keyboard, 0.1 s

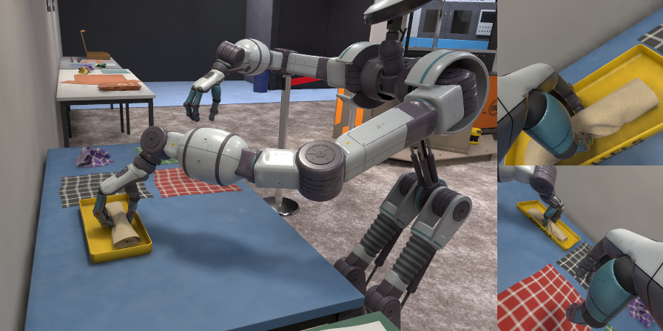R -148 339 1508, -7 100 -7, -75 -10 -66, 49, tips 21 23 154, 30 93 155, 6 93 155. L -347 552 1092, -2 100 1, 91 1 42, 30, tips 21 -32 153, 30 -82 154, 6 -83 154. Base. Camera 1433, 1 33 94, 100 -4 0

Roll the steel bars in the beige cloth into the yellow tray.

L> z20 thumb 0 1 0 index 0 -2 0 middle 0 -3 0
